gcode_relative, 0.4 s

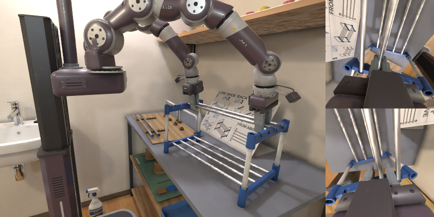R 546 -452 230, 20 5 -98, 96 20 20, 33. L 480 -127 233, 20 3 -98, -96 -20 -20, 11. Base. Camera -11 -841 446, 39 88 -26, 92 -40 2

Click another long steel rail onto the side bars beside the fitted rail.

T1 G91 G1 X0.3 Y-0.1 Z-0.1
T2 G91 G1 X-0.4 Y0.0 Z8.3 A0.0 B0.0 C0.0 S0.4
